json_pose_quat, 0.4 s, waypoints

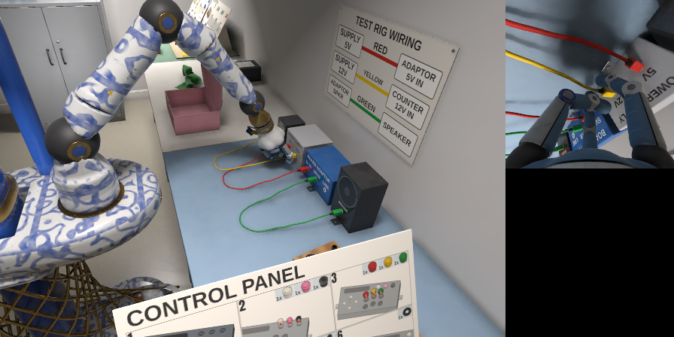R 638 86 32, 46 0 -89, 89 0 46, 25, tips 0 24 114, 17 9 146, -16 9 147. Base. Camera 230 -736 669, 28 75 -60, 95 -32 4
{"arm": {"position": [0.638, 0.086, 0.032], "rotation": [0.168, 0.686, 0.687, 0.170], "gripper": 0.025, "thumb": [0.000, 0.024, 0.114], "index": [0.017, 0.009, 0.146], "middle": [-0.016, 0.009, 0.147]}, "base": [0.000, 0.000, 0.000]}

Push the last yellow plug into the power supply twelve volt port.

{"arm": {"gripper": 0.007, "index": [0.004, 0.002, 0.144], "middle": [-0.004, 0.002, 0.144]}}
